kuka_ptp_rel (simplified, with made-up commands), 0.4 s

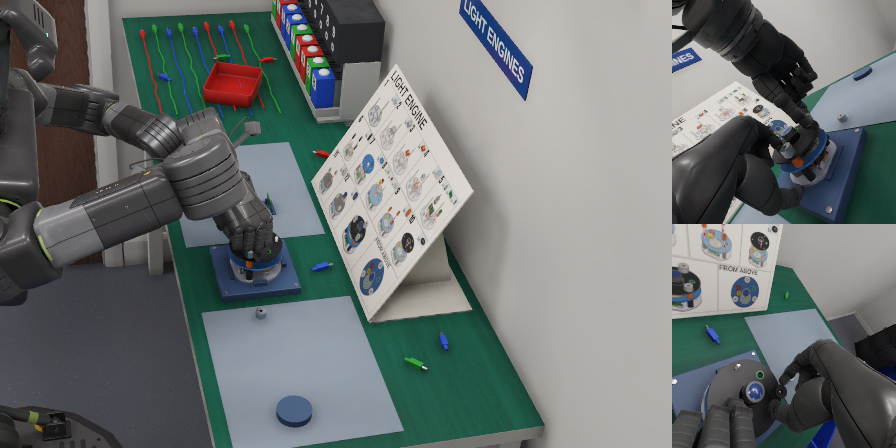R joints 127 10 -113 106 90 -97 145, 464 -58 83, 0 1 -100, 56 -83 0, 12, tips 15 28 124, 15 66 125, 7 44 69, -10 40 63, -21 40 56. L joints 53 45 -53 131 35 -46 30, 463 25 61, 36 -40 -84, -56 63 -54, 29, tips 15 -16 124, 15 -77 125, 6 -44 74, -10 -40 66, -21 -39 60. Torso joints 178. Base. Camera 164 -1469 1246, 24 76 -60, 97 -25 8

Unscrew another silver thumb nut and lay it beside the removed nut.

R: PTP_REL {A1 -1.95, A2 -3.21, A3 -0.14, A4 -9.10, A5 9.27, A6 -5.59, A7 12.65}
R: GRIP(12.2)
R: SET_middle({middle_x 0.1, middle_y -0.6, middle_z 3.1})
R: SET_ring({ring_x 0.1, ring_y -0.1, ring_z 1.0})
R: SET_little({little_x -0.4, little_y 0.1, little_z 1.1})
L: PTP_REL {A1 -0.03, A2 -0.01, A3 0.00, A4 0.06, A5 -0.07, A6 -0.05, A7 0.03}
L: GRIP(26.5)
